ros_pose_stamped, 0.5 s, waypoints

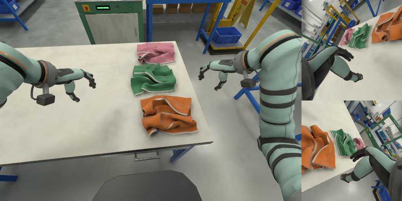R 456 -261 961, 0 0 -100, 82 57 0, 55, tips 13 6 104, 18 73 105, 3 73 105. L 440 179 973, 0 0 -100, -82 58 0, 55, tips 13 -5 104, 18 -72 106, 3 -73 106. Base. Head -6 46. Camera 164 -8 1308, 55 -7 -83, -10 -100 2
right_pose: {position: {x: 0.4556, y: -0.2610, z: 0.9614}, orientation: {x: 0.464, y: 0.886, z: 0.001, w: 0.000}}
right_gripper: {position: 0.0547}
right_thumb: {thumb_x: 0.0127, thumb_y: 0.0057, thumb_z: 0.1040}
right_index: {index_x: 0.0177, index_y: 0.0730, index_z: 0.1051}
right_middle: {middle_x: 0.0033, middle_y: 0.0730, middle_z: 0.1049}
left_pose: {position: {x: 0.4398, y: 0.1789, z: 0.9727}, orientation: {x: -0.460, y: 0.888, z: -0.002, w: 0.001}}
left_gripper: {position: 0.0548}
left_thumb: {thumb_x: 0.0126, thumb_y: -0.0054, thumb_z: 0.1042}
left_index: {index_x: 0.0178, index_y: -0.0725, index_z: 0.1057}
left_middle: {middle_x: 0.0032, middle_y: -0.0732, middle_z: 0.1055}
base: {forward: 0.0000, left: 0.0000, turn_left: 0.000}
head: {pan: -0.100, tilt: 0.801}

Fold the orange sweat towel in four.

right_pose: {position: {x: 0.4563, y: -0.2592, z: 0.9615}, orientation: {x: 0.464, y: 0.886, z: 0.000, w: 0.000}}
right_gripper: {position: 0.0546}
right_thumb: {thumb_x: 0.0127, thumb_y: 0.0059, thumb_z: 0.1040}
right_index: {index_x: 0.0178, index_y: 0.0733, index_z: 0.1051}
right_middle: {middle_x: 0.0037, middle_y: 0.0733, middle_z: 0.1051}
left_pose: {position: {x: 0.4405, y: 0.1808, z: 0.9720}, orientation: {x: -0.460, y: 0.888, z: -0.002, w: -0.001}}
left_gripper: {position: 0.0555}
left_thumb: {thumb_x: 0.0124, thumb_y: -0.0052, thumb_z: 0.1042}
left_index: {index_x: 0.0175, index_y: -0.0731, index_z: 0.1052}
left_middle: {middle_x: 0.0036, middle_y: -0.0740, middle_z: 0.1053}
base: {forward: -0.0288, left: -0.0263, turn_left: 0.003}
